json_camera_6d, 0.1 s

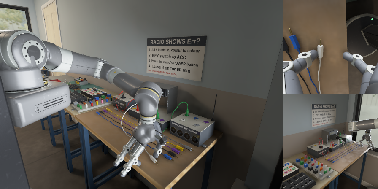R 22 269 644, -1 95 30, -85 15 -51, 63, tips 0 -45 170, 30 125 157, 0 41 172, -30 124 157. Base. Camera 1323, 1 -96 -29
{"arm": {"position": [0.022, 0.269, 0.644], "rotation": [0.532, 0.258, -0.807, -0.847, 0.153, -0.509], "gripper": 0.063, "thumb": [0.000, -0.045, 0.170], "index": [0.030, 0.125, 0.157], "middle": [0.000, 0.041, 0.172], "ring": [-0.030, 0.124, 0.157]}, "base": [0.000, 0.000, 0.000]}

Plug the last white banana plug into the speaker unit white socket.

{"arm": {"position": [0.025, 0.267, 0.644], "rotation": [0.533, 0.259, -0.805, -0.846, 0.151, -0.512], "gripper": 0.064, "thumb": [0.000, -0.045, 0.170], "index": [0.030, 0.125, 0.157], "middle": [0.000, 0.043, 0.172], "ring": [-0.030, 0.125, 0.157]}, "base": [0.000, 0.000, 0.000]}
